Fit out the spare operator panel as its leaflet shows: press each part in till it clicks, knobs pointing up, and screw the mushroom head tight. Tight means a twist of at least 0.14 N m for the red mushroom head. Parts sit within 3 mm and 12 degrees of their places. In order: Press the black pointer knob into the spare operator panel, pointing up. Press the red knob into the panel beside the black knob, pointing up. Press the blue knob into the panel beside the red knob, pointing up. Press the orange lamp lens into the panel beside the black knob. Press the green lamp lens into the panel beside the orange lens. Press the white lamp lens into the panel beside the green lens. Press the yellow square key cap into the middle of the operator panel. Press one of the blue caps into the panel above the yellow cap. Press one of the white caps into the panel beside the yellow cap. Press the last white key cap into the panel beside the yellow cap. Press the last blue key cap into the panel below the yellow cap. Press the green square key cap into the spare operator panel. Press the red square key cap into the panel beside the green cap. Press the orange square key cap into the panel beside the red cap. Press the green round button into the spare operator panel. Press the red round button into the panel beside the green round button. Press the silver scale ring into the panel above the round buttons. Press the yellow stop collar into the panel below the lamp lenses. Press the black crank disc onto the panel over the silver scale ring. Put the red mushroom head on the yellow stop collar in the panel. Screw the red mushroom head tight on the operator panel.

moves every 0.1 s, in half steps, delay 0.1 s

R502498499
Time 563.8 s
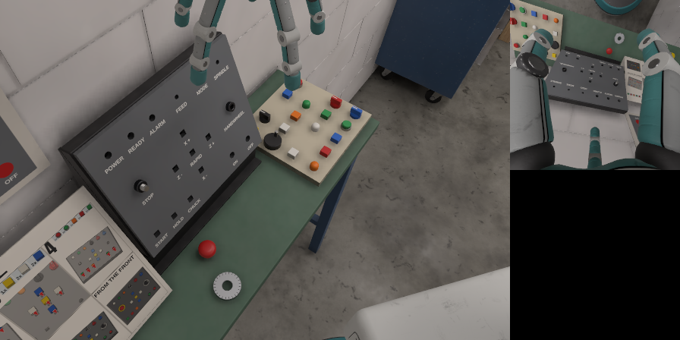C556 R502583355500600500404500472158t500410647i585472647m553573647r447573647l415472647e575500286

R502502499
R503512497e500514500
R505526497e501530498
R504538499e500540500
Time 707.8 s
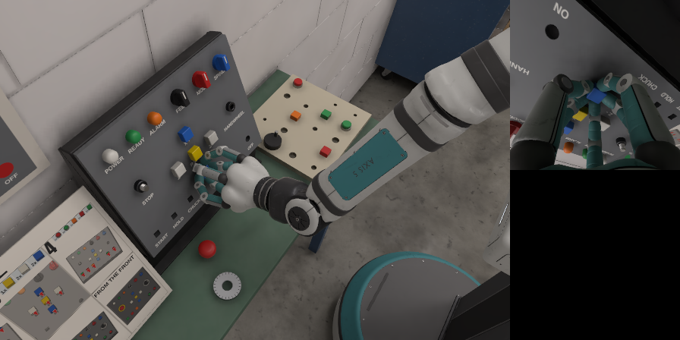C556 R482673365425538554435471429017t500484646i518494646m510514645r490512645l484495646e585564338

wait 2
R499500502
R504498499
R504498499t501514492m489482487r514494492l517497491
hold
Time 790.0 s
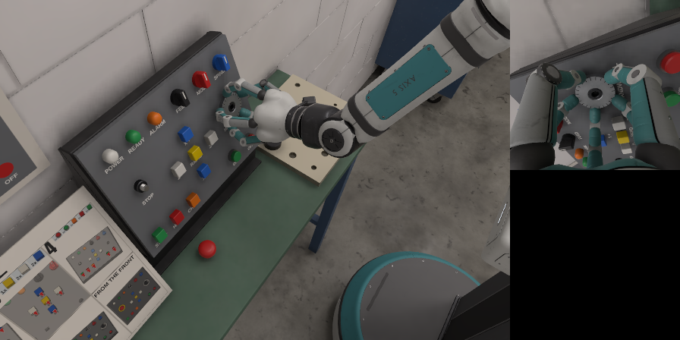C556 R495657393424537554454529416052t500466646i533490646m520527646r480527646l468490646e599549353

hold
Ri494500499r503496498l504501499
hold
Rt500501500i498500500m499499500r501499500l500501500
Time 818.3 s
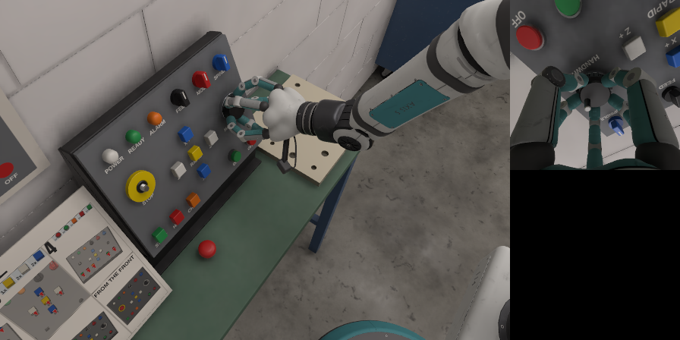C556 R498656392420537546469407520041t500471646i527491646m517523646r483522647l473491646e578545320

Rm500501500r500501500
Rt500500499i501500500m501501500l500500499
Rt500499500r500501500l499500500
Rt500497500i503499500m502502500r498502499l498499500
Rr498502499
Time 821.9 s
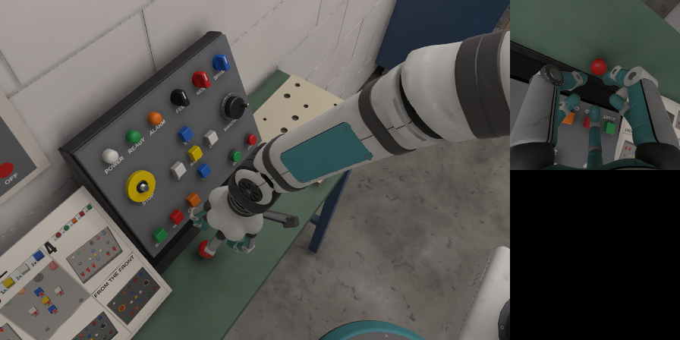C556 R490685337472595511417482448046t500469646i530490647m518525647r482525647l470490647e565543302

R491552487510486488500
R495542495505492495500
R499522498502498499500
hold
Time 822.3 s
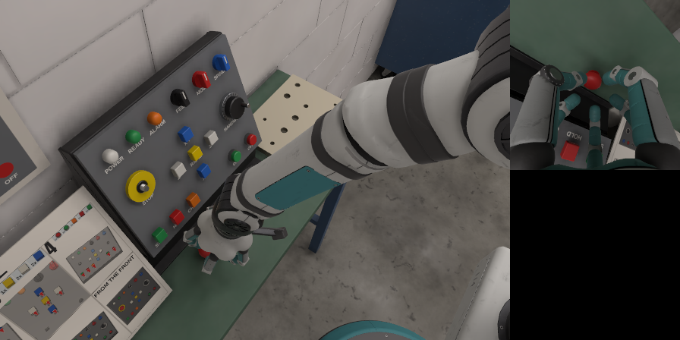C556 R488696335479597515421492440046t500469646i530490647m518525647r482525647l470490647e554551303

hold
hold
R489512509
R478526519
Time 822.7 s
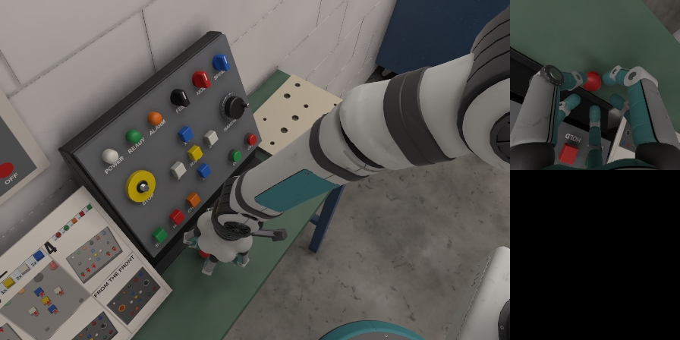C556 R488696335479597515420492440046t500469646i530490647m518525647r482525647l470490647e554551303

R478530519
R484524514
R493522509
R499520502
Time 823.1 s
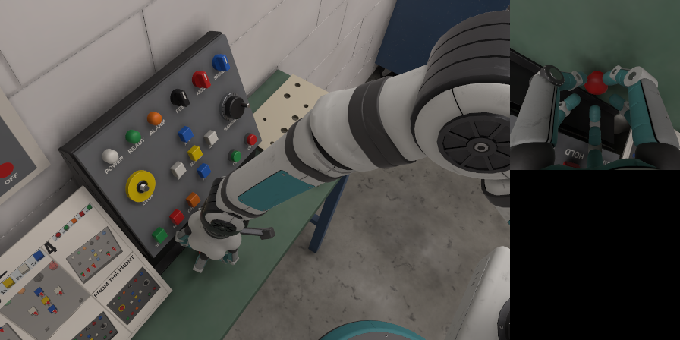C556 R483703338479597515420492440046t500469646i530490647m518525647r482525647l470490647e549557306

R502520501
R504516501498500499500
R509510498496500493500
R510502494491500487500
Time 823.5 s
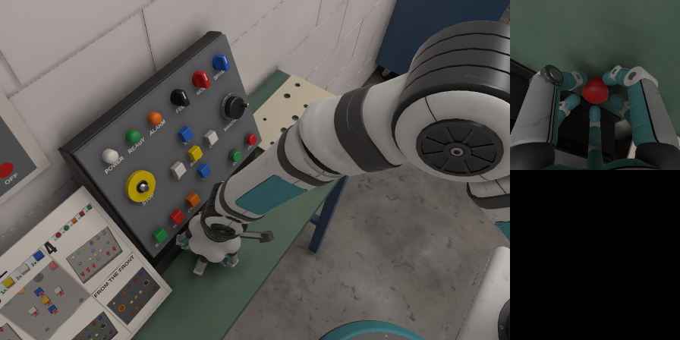C556 R483707338480597514420492440046t500469646i530490647m518525647r482525647l470490647e546560307

R513500491488500484500
R515498492486500482500
R515498492486498482500
R513498491488500484500
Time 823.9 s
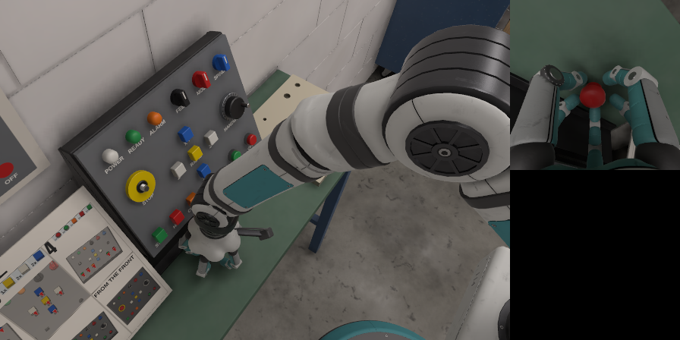C556 R486708336494600504420498440046t500469646i530490647m518525647r481526647l470490647e545562308

R507498498491500489500
R499498502495500495500
hold
hold
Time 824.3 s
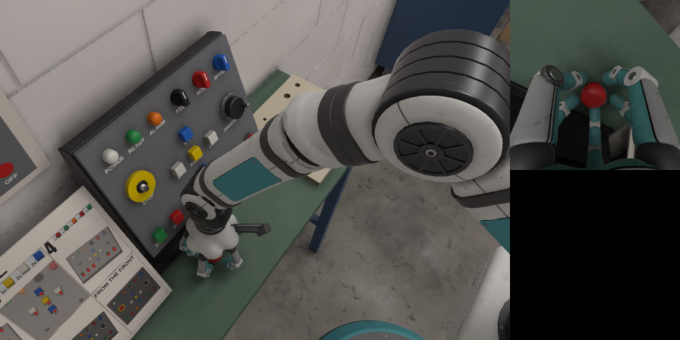C556 R487708336500600500420500441046t500469646i530490647m518525647r481525647l470490647e544564309

hold
Rt500503500i497501500m498497500r502497500l504501500
Rt500505500i495502500m497496500r503496500l505502500
Rm497495500r503496500l505502500
Rt500505500i495502500m497495500r503496500l505502500
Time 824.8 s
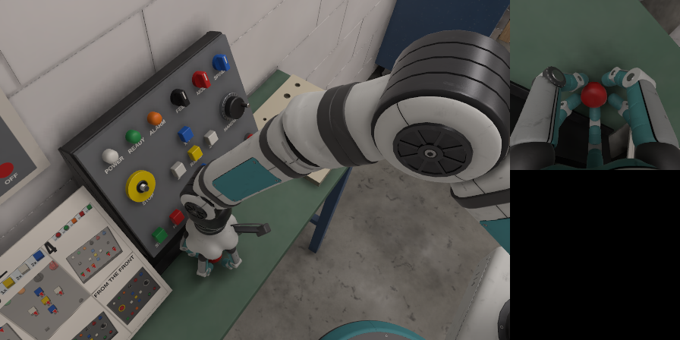C556 R487708336500600500420500441040t500472646i527491647m516522647r483523647l473491647e544564309

Rt500505500i495502500m497496500r503496500l505502500
Rt500501500i498501499m498498499r501498499l503501499
R502498501t500505497i491503495m493491494r506492495l511504494
Rt500509495i486504492m490487491r509487492l516505491
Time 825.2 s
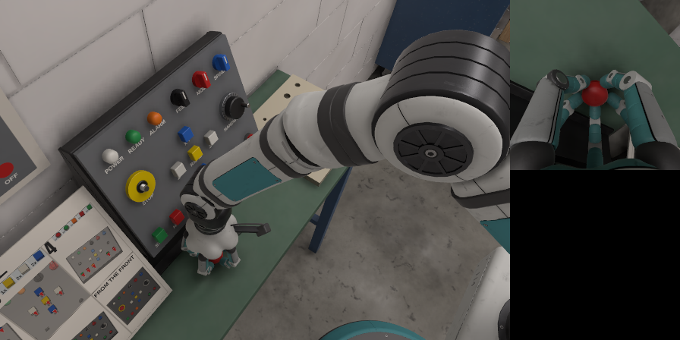C556 R487708336500600500420500441034t500475647i523493646m515520647r485521647l476492647e544564309

Rl515505492
Ri488504494m491489493r508489494
hold
Rl514506493
hold
R504486501
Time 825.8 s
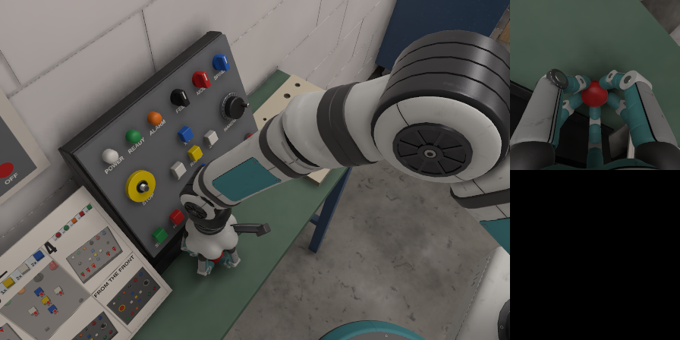C556 R486708336500600500420500441032t500476646i522493646m514519646r486520646l477492647e544564309

R504466499502498501500
R515458490510494501500
R536466477520488501500
R542470468527484501500
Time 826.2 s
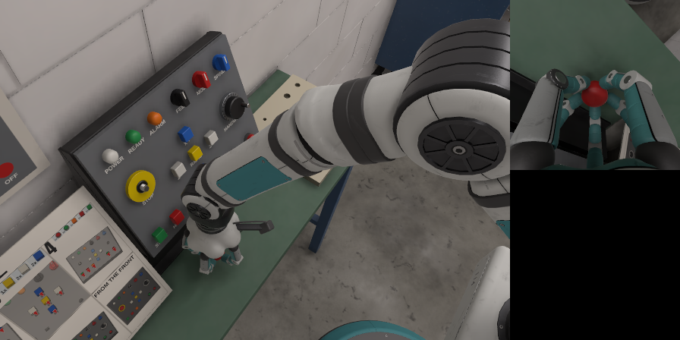C556 R489701334499600506422503438032t500476646i522493646m514519646r486520646l477492647e547560307

R536468466530480498500
R522462475528478495500
R506458485529478493500
R496458493527478491500
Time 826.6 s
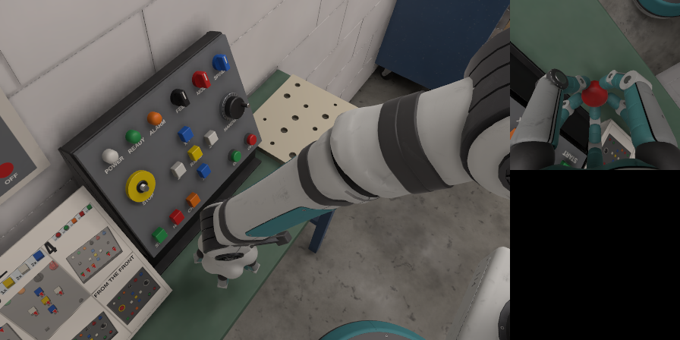C556 R495694329498596526432518429032t500476646i522493646m514519646r486520646l477492647e552551297

R491462495527476491500r507489494
R490464497525476490500
R492466498526476489500
R492468500524476488500
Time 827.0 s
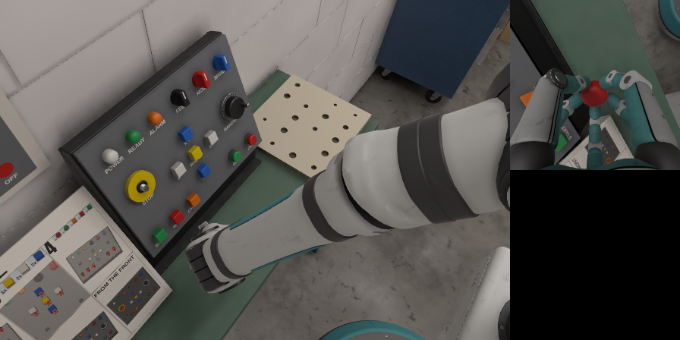C556 R492686328498589545447537423032t500476646i522493646m514519646r486520646l477492647e554548290

R489472501524474488500t500510495i487504494m491488493r508488493l515506492
R489472501524474488500t500509496i488504495m492489494r507489494
R491474502522474487500
R491474502522472487500i488504494
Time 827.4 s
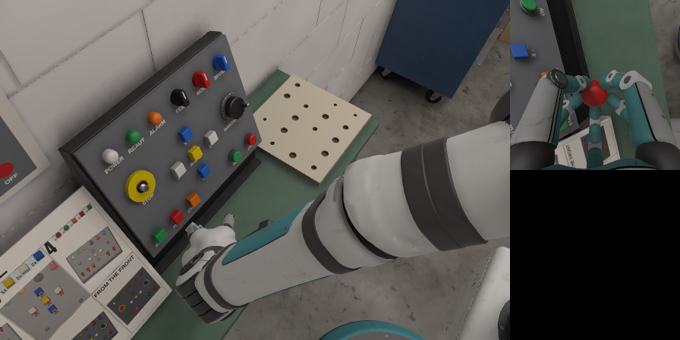C556 R489679329495579561470557424032t500476646i523493646m514519646r486520646l477492646e554548285

R491476502522474489500
R491476502522474489500
R491476502520472487500
R491476502520472487500
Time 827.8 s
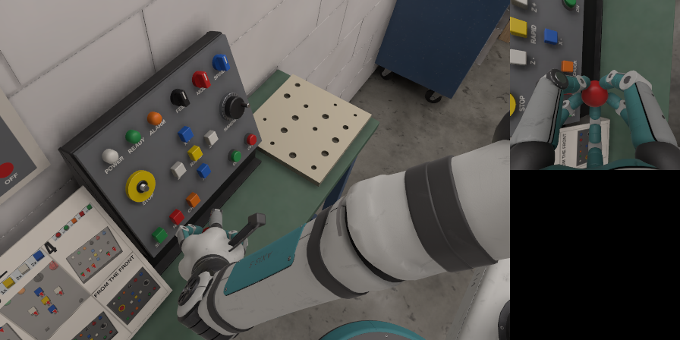C556 R487674329489570570488569429032t500476646i522493646m514519646r486520646l477492646e554548283

R493478504520472487500
R493480504520472487500
R491480502520472489500
R493478502520472489500
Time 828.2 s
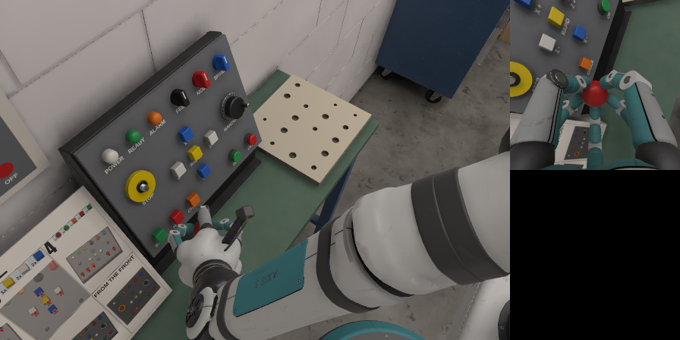C556 R483669330478559577513580442032t500476646i523493646m514519646r486520646l477492646e554547281

R493478504518470488500
R492480506518470488500
R494480507518470488500t500510495i487504493m490488493r507487493
R493480504518470488500t500509496i488504494m491489494r506488494
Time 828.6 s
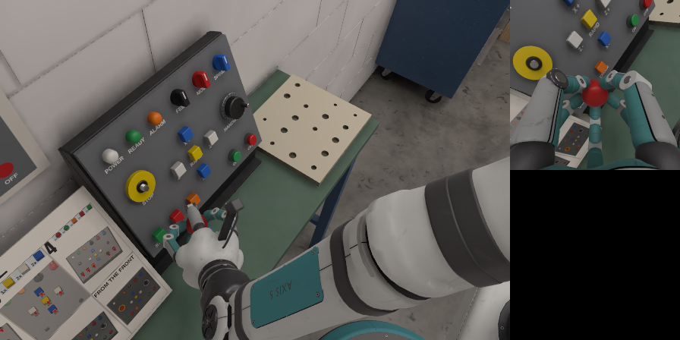C556 R481665331466551579532585458032t500476646i522493646m514519646r486520646l477492646e556546281

R493480504518470488500m491489493
R493480504518470488500
R492480506518470488500
R492480508517470490500
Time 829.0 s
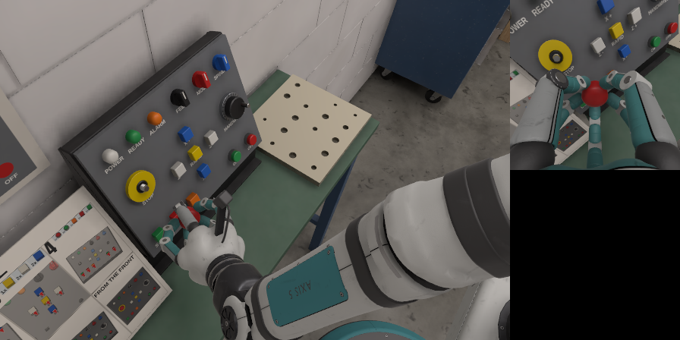C556 R478661332454546576546586476032t500476646i522493646m514519646r485520646l477492646e558544282

R492480508517470490500t500510495i487504493m491488493r507488493
R490480506517470490500t500509495i488503494m492489493r507489494
R490478506515470490500i487504494m491488493r507488493
R490478508515468490500t500509496i488503494m492489493r507489494
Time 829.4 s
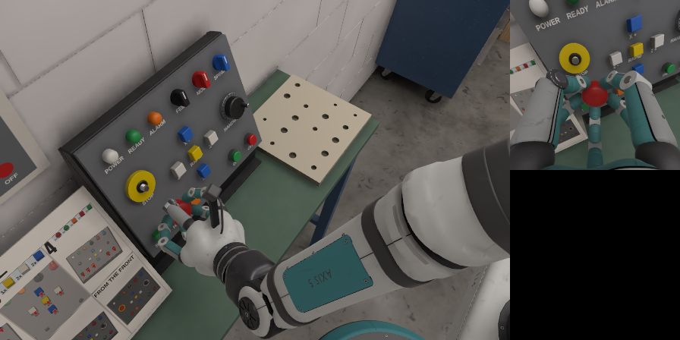C556 R475657333441540570555583499032t500476645i522493646m514519646r485520646l477492646e561543284

R489478509515468490500i487504494m491488493r507488494
R489480509515470490500i488503494m492489493r507489494
R489482509513472491500t500510495i486504493m491487492r508487493l517506491
R487484509510478492500i487504494m491488493r507488493l516506492
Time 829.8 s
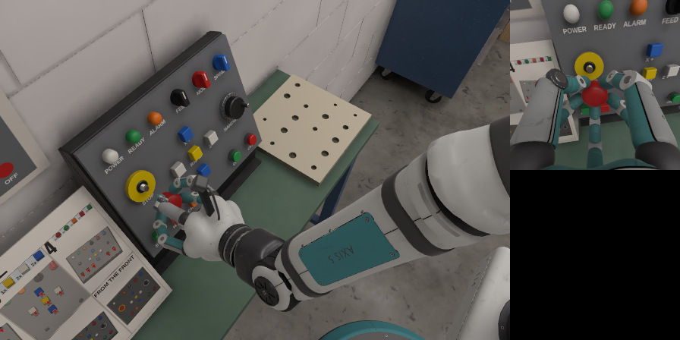C556 R472653334429538559560577522032t500476646i522493646m514519646r485520646l477492646e566540287

R484484512507486496500t500511494i485505492m490487492r508486492l517506490
R487488509502492499500t500509496i488504494m492489494r507489494l514505492
R496494505500496500500
Ri488503494
